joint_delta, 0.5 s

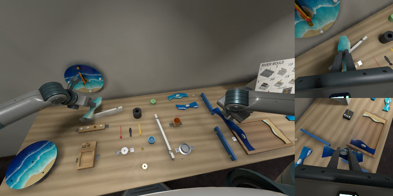R joints 70 81 -96 136 -135 95 132, 407 -523 135, 17 -49 -86, -94 -33 0, 28. L joints 59 56 -71 122 -127 72 44, 606 245 148, 45 -18 -88, -37 -93 0, 12. Torso joints 828. Base. Camera 131 -14 700, 65 -10 -76, -16 -99 0

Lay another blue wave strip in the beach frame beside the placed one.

R447643494399512376498490 L500499500498500500499488 B500500500
